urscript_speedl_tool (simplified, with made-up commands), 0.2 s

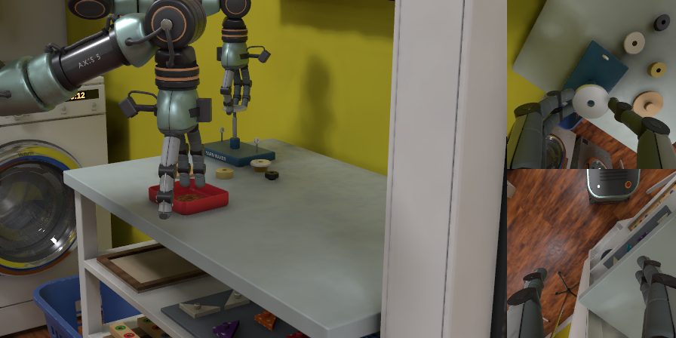R -103 344 1127, 0 100 0, 18 0 98, 126, tips 0 -75 146, 12 74 147, -12 74 147. L -43 378 1924, 0 100 0, -34 0 -94, 46, tips 0 32 145, 12 -31 146, -12 -31 147. Base. Camera 503, 0 27 96, 100 0 0

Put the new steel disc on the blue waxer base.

right: speedl(in_tool([0.000, 0.000, 0.000, 0.00, 0.00, 0.00]), a=5)
right: rq_move(0)
right: set_thumb([0.000, 0.000, 0.000])
right: set_index([0.000, 0.000, 0.000])
right: set_middle([0.000, 0.000, 0.000])
left: speedl(in_tool([-0.002, 0.001, 0.019, 0.00, 0.00, 0.00]), a=5)
left: rq_move(192)
left: set_thumb([0.000, 0.000, 0.000])
left: set_index([0.000, 0.000, 0.000])
left: set_middle([0.000, 0.000, 0.000])
set_base([0.000, 0.000, 0.00])
